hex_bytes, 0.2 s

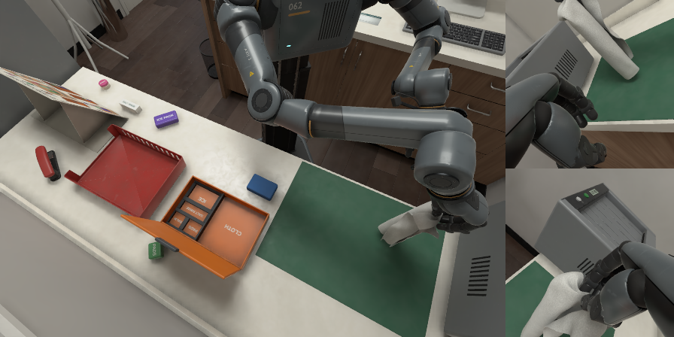R 384 540 152, 0 100 -1, 93 0 -37, 0, tips 17 45 121, 25 60 125, 6 59 124, -13 54 121. L 458 672 357, 1 98 -18, -12 18 98, 32, tips 17 -23 123, 26 -71 125, 6 -71 124, -15 -71 121. Base. Camera 800, -5 89 45, 100 5 0

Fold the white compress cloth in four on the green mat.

800800800800800800FFF800800800800800800800800800800800800800800800800800800AA7800800800800800800800800800800800800800800800
